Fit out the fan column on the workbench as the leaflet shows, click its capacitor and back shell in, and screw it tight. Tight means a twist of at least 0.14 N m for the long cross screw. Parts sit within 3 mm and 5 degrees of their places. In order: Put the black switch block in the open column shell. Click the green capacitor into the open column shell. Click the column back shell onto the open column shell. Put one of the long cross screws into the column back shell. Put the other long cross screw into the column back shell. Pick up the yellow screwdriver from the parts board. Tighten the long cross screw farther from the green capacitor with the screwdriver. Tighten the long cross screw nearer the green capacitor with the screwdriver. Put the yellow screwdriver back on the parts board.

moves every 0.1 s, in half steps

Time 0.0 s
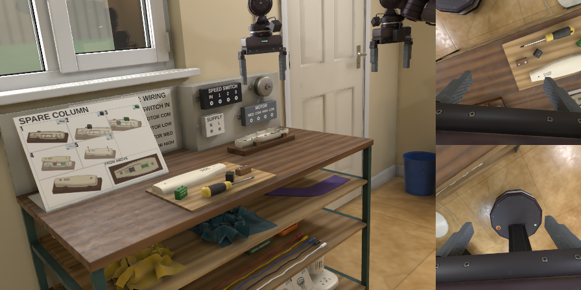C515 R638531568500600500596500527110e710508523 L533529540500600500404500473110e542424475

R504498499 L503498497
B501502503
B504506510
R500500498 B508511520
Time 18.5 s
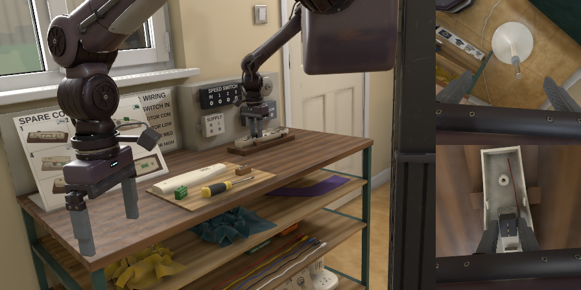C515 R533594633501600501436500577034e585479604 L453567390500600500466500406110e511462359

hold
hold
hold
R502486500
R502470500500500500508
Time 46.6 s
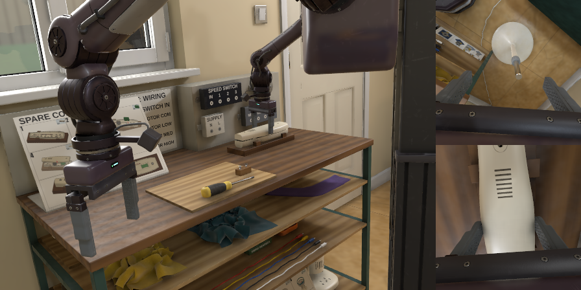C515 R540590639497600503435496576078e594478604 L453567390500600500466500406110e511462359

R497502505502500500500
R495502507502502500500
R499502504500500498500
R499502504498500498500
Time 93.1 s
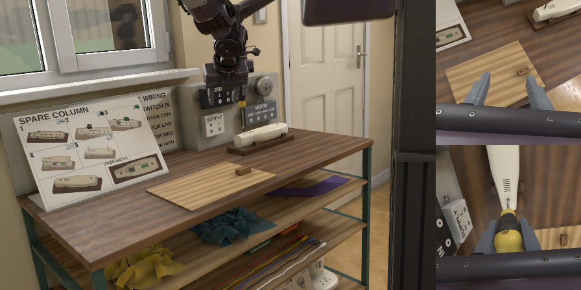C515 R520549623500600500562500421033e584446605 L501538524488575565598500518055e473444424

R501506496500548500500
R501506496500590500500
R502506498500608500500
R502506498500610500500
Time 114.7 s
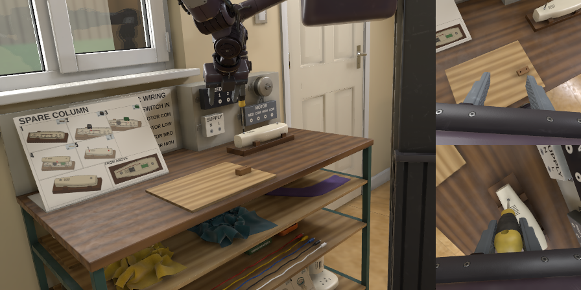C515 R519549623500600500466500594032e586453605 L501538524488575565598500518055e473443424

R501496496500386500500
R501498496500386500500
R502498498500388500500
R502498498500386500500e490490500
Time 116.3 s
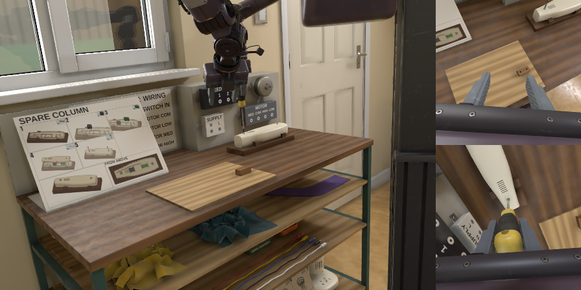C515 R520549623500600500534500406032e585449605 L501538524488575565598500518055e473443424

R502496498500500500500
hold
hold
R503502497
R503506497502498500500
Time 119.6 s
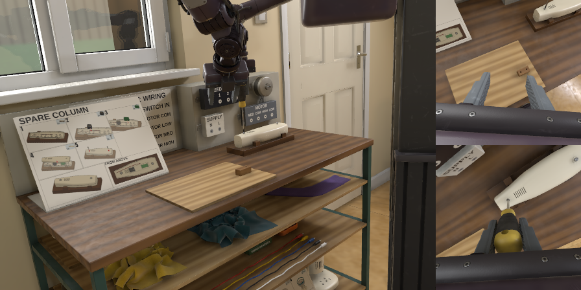C515 R520549623500600501597500524032e587455604 L501538524488575565598500518055e473443424

R501492496500454502500
R501496496502416500500
R502498498502398500500
R500498498500396500500
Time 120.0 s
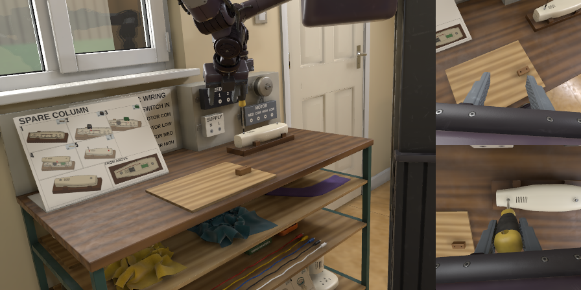C515 R520549623499600501563500577032e588455604 L501538523488575565598500518055e473443424

R500496498500396498500
R501496496502396500500e486494503
R501498496502394500500
R502496498500394500500
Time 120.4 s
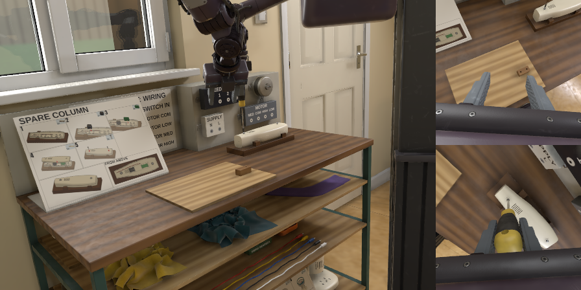C515 R519548623499600500487500599032e587454605 L501538524488575565598500518055e473444424

R503498497500396500500
R503498495500396500500
R501498496502394500500
R501498496502394500500e488492501
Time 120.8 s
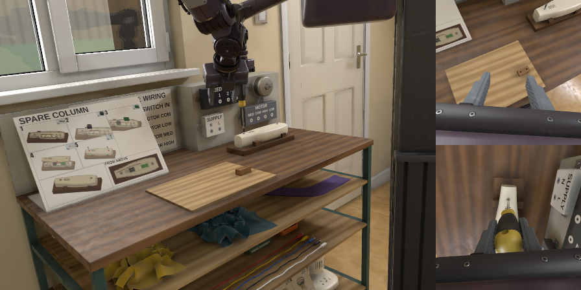C515 R520549623500600500419500559032e587453605 L501538524488575565598500518055e473444424

R501496496500394500500
R501496496500394500500
R503498497502394500500
R502498498500402500500
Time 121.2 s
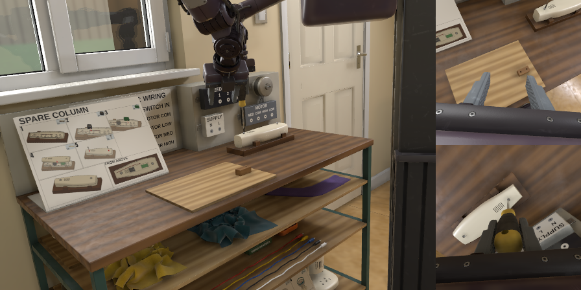C515 R520549623500600500402500482032e586452605 L501538524488575565598500518055e473443424

R500496498500440500500
hold
hold
R503498495500500500500
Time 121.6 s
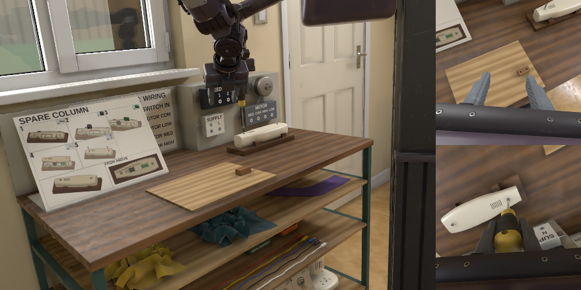C515 R520548623500600500406500465032e586452605 L501538524488575565598500518055e473443424

hold
R502504498
R502508498
R502508498
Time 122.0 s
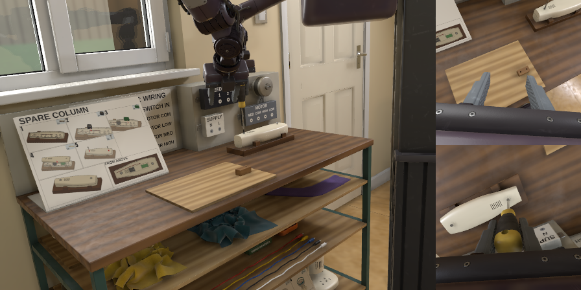C515 R520550623500600500406500465032e586452605 L501538524488575565598500518055e473443424

R503506495500508500500
R503506497498546500500
R503506497498580500500
R502506498498572500500
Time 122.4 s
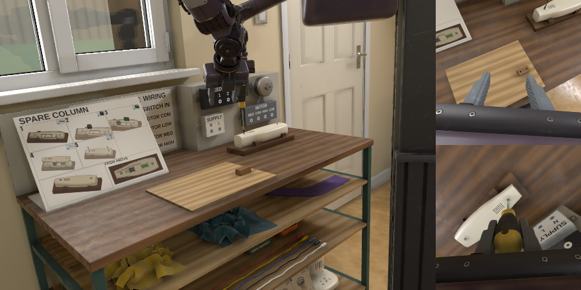C515 R520550623500600500400500503032e586453605 L501538523488575565598500518055e473443424

R502506498498550500500e494500499
R503506495498540500500
R503506495500536500500
R503506495500536500500
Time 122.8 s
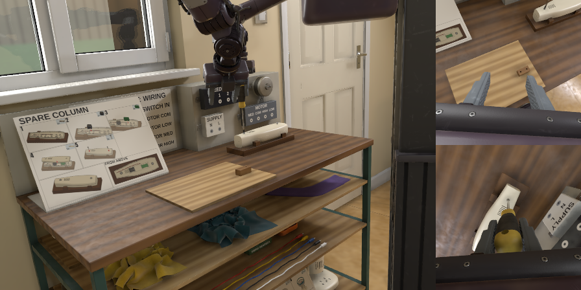C515 R520550623500600500406500533032e586453605 L501538523488575565598500518055e473443425

R503506497498536500500
R503506497498536500500
R503506497498536500500
R503506497498536500500
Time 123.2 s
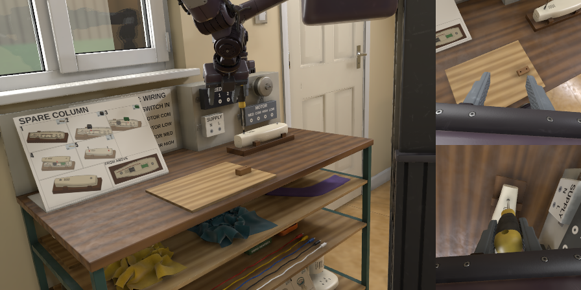C515 R520550623500600500418500557032e586453604 L501538523488575565598500518055e473443425

R503506495500536500500
R501506496500536500500
R502506498498534500500
R502506498498522500500
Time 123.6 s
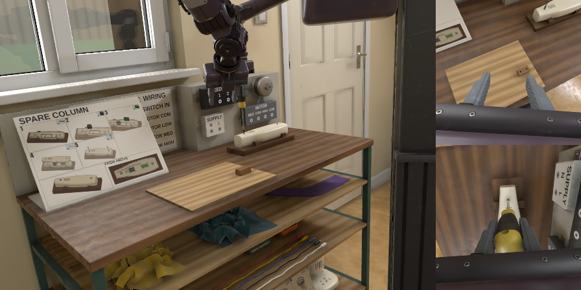C515 R520550623500600500433500575032e586454604 L501538523488575565598500518055e473443424

hold
hold
hold
R503508495500506502500
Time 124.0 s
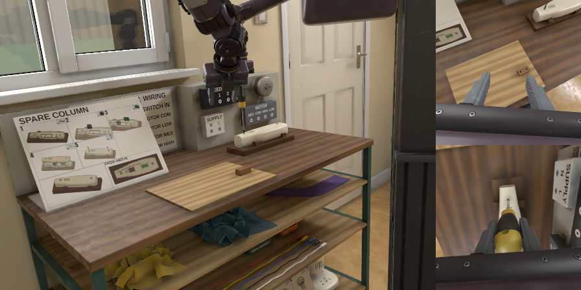C515 R520550623500600500436500577032e586454604 L501538523488575565598500518055e473443425

R503508495500510502500
R502510498498512500500
R502512498498514500500
R502512498498514500500
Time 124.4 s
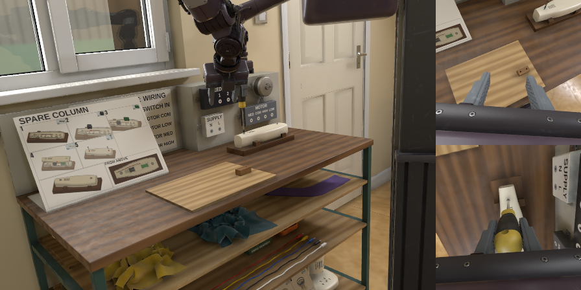C515 R520550623500600500443500582032e586454604 L501538523488575565598500518055e473443425

R502512498498514500500
R503512495500514500500
R503512495500514502500
R503512497498510502500
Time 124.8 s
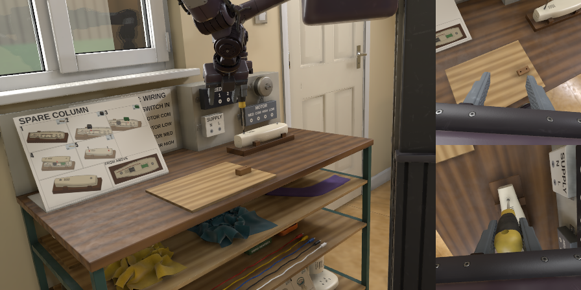C515 R520550623500600500451500587032e586454604 L501538523488575565598500518055e473443425

R503512497498508500500
hold
R502512498498506500500
hold
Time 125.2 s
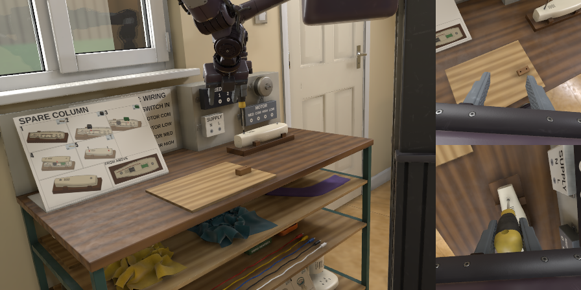C515 R519550623500600500454500589032e586454604 L501538523488575565598500518055e473443425

R503512495500506502500
R503512495500510502500
R503512497498514502500
R502512498498514500500
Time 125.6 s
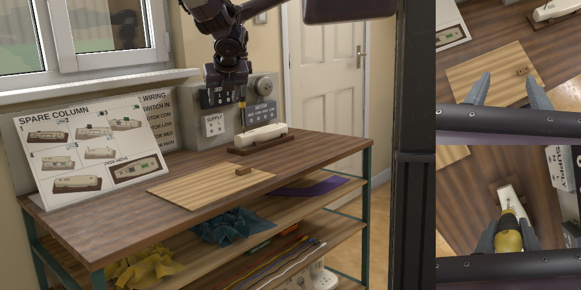C515 R520550623500600500459500591032e586455604 L501538523488575565598500518055e473443425

R502512498498514500500
R502498500500500500500
R502498500
hold
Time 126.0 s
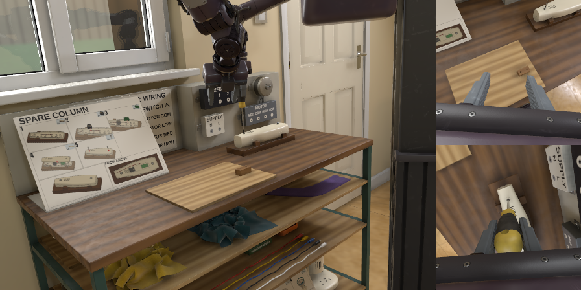C515 R519550623500600499459501591032e586455604 L501538524488575565598500518055e473443425

hold
hold
R503500497502492502500
R503500497502486502500
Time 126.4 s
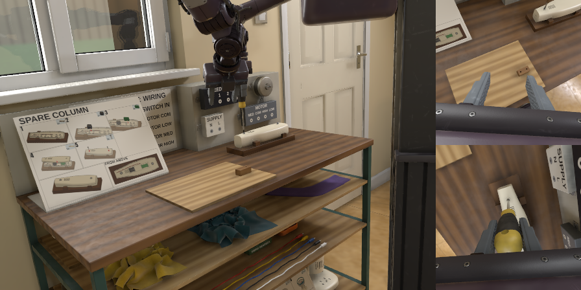C515 R520550623499600500455500590032e587454604 L501538523488575565598500518055e473443424

R502496498502490502500
R502492498
R502488498
R502484498
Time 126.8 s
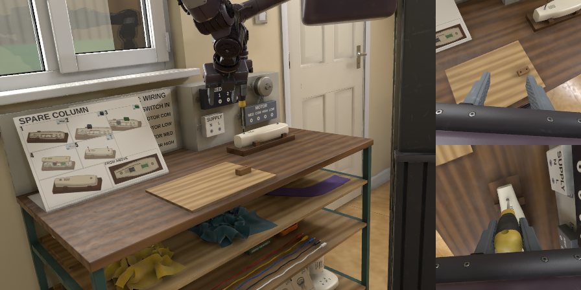C515 R520549623499600501453499588032e588454604 L501538524488575565598500518055e473443424

R501482496
R501482496
hold
hold
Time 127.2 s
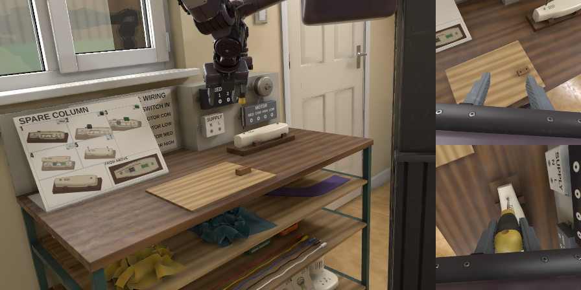C515 R520546623499600501453499588032e588453604 L501538523488575565598500518055e473443424

R502498498
hold
R502494498500498500500
R504486499500488500500
R509474502500474500500
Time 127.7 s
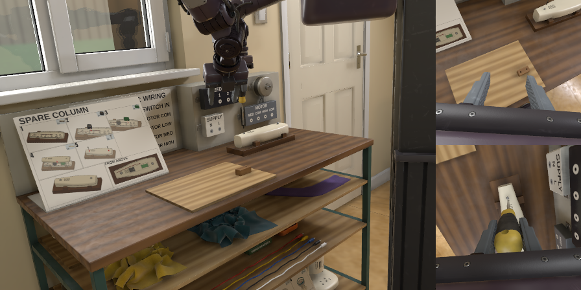C515 R520544623499600500447499585032e589453604 L501538524488575565598500518055e473443424

R521466512500450500500
R534464523502424500500
R541470530502406500500
R546478531502396498500
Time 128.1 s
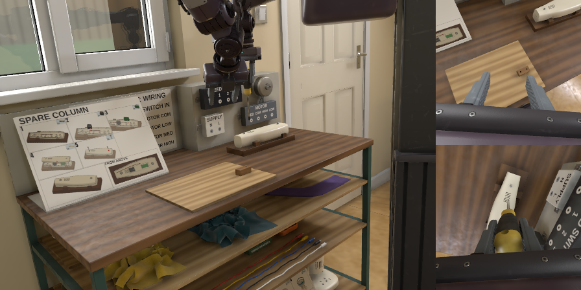C515 R528538629499600500408499539032e594451604 L501538524488575565598500518055e473443424

R544486531502394498500
R541492530502392500500
R541496528500392500500
R541498528500394500500
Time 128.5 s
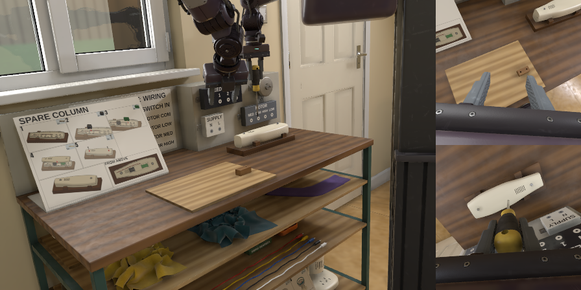C515 R537537636500600500409500458032e600450603 L501538524488575565598500518055e473443424

R541500530502394500500
R543502529502392500500
R548506532502392498500
R551512536500394498500
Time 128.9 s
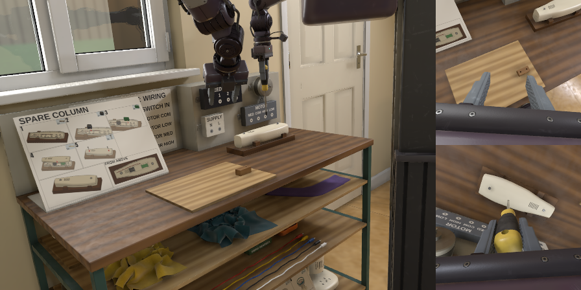C515 R547538644500600501469501405032e604449603 L501538524488575565598500518055e473443424

R556516541500400500500
R556520541500410500500
R546516531500430500500
R529510518502454500500
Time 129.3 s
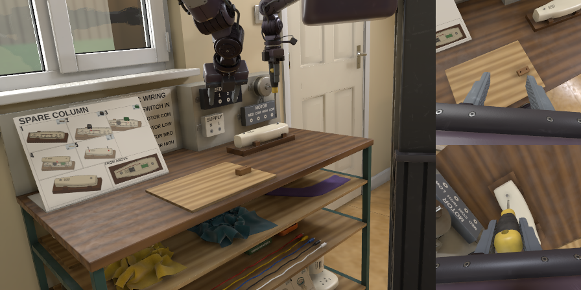C515 R557543653500600500529500404032e606450602 L501538524488575565598500518055e473443424

R513504505502476500500
R506498499
hold
R501496496500500500500
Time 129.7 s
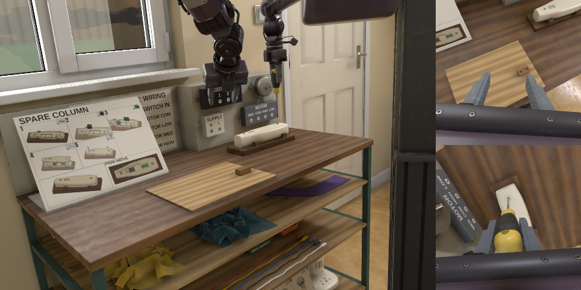C515 R558543653500600501535500406032e606449602 L501538523488575565598500518055e473443424

R501500496500508500500
R499506496500546500500
R499510496500584500500
R499512496500600500500
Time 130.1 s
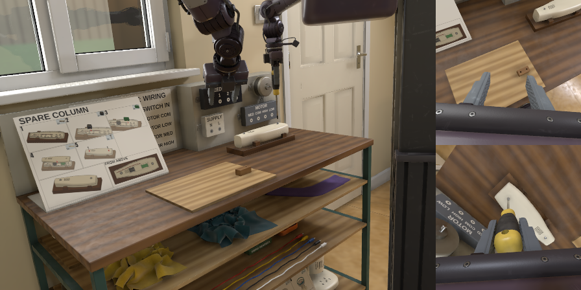C515 R558545653501600500492500400032e605450602 L501538524488575565598500518055e473443424

R501514496500604500500
R499512496500606500500
R500512498500598500500
R502512498500560500500
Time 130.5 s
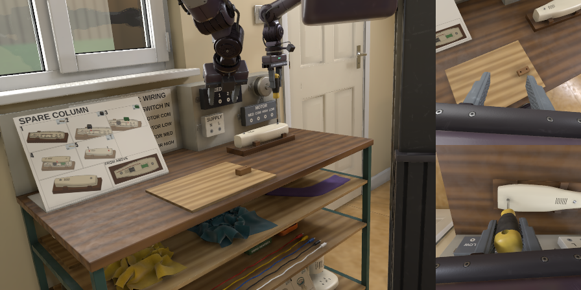C515 R558549653501600499427500432032e604451603 L501538524488575565598500518055e473443424

R503510495500528500500
R501508496500548500500
R501508496500586500500
R502506498498604500500
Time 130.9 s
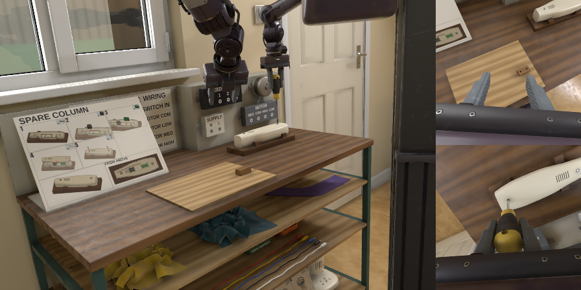C515 R558549653500600500403500475032e603451603 L501538523488575565598500518055e473443424

R502506498498608500500
R499506496500608500500
R501506496500608500500
R502506498498608500500
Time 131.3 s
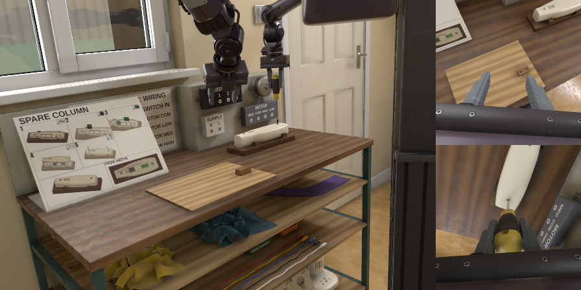C515 R558549653500600500416500555032e604451603 L501538523488575565598500518055e473443424

R502506498498608500500
R501506496500608500500
R501506496500608500500
R502506498498608500500
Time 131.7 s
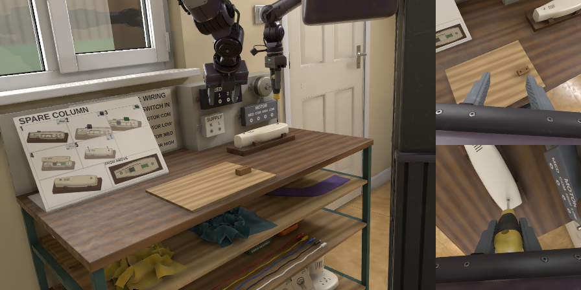C515 R558549653499600500485500599032e604452602 L501538523488575565598500518055e473443424

R502506498498606500500
R501506496500606500500
R501506496500608500500
R502506498500608502500
